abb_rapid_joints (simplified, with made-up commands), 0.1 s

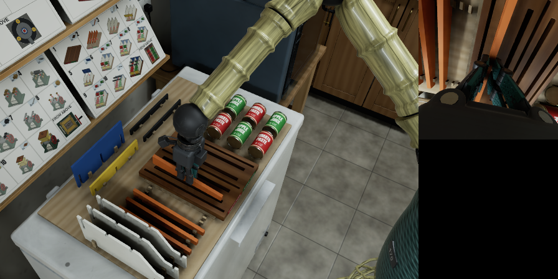R joints 134 32 34 108 -61 -56 72, 724 -203 933, 4 -2 -100, -39 -92 0, 9. Torso joints 577. Camera 600 485 1884, 6 -66 -75, -99 -14 4
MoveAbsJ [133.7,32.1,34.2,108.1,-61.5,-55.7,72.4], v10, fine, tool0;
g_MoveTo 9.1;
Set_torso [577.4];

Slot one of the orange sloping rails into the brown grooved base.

MoveAbsJ [133.7,32.1,33.7,108.3,-61.8,-55.4,72.5], v50, fine, tool0;
g_MoveTo 0.2;
